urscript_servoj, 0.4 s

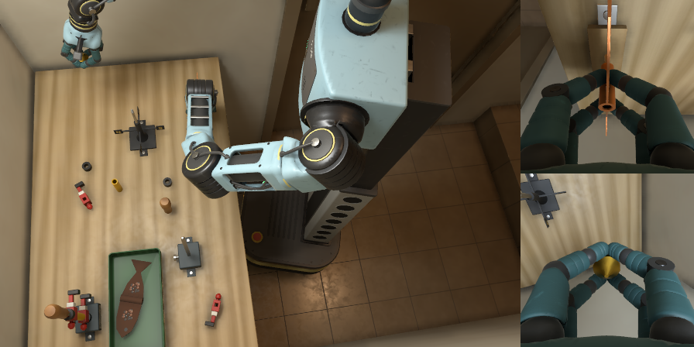R joints 88 5 -106 40 -85 61 -151, 672 -67 312, 28 9 -96, 95 12 29, 0, tips 20 -5 129, 19 7 130, -19 8 130, -19 -8 130. L joints 53 4 -103 71 -126 45 96, 387 -105 84, 10 -33 -94, 96 28 0, 0, tips 19 6 130, 19 -6 130, -19 -6 131, -19 6 131. Torso joints 916. Base. Camera 208 555 1300, -2 -36 -93, -99 -13 8
servoj([1.5272, 0.0833, -1.8491, 0.7021, -1.4847, 1.0731, -2.6352]) # right
rq_move(255) # right
set_thumb([0.020, -0.005, 0.129]) # right
set_index([0.019, 0.007, 0.130]) # right
set_middle([-0.019, 0.008, 0.130]) # right
set_ring([-0.019, -0.008, 0.130]) # right
servoj([0.9175, 0.0721, -1.8040, 1.2347, -2.1991, 0.7919, 1.6828]) # left
rq_move(255) # left
set_thumb([0.019, 0.006, 0.130]) # left
set_index([0.019, -0.006, 0.130]) # left
set_middle([-0.019, -0.006, 0.131]) # left
set_ring([-0.019, 0.006, 0.131]) # left
set_torso([0.916])
set_base([0.000, 0.000, 0.0000])

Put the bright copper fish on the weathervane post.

servoj([1.5287, 0.0843, -1.8493, 0.7050, -1.4851, 1.0740, -2.6334]) # right
rq_move(254) # right
set_thumb([0.019, 0.003, 0.125]) # right
set_index([0.019, -0.010, 0.121]) # right
set_middle([-0.019, -0.007, 0.122]) # right
set_ring([-0.019, 0.010, 0.121]) # right
servoj([1.1055, 0.2026, -1.7175, 1.4619, -2.0419, 0.9510, 1.6516]) # left
set_thumb([0.019, -0.011, 0.119]) # left
set_index([0.019, 0.022, 0.112]) # left
set_middle([-0.019, 0.024, 0.110]) # left
set_ring([-0.019, -0.024, 0.110]) # left
set_base([0.000, 0.000, 0.0001])
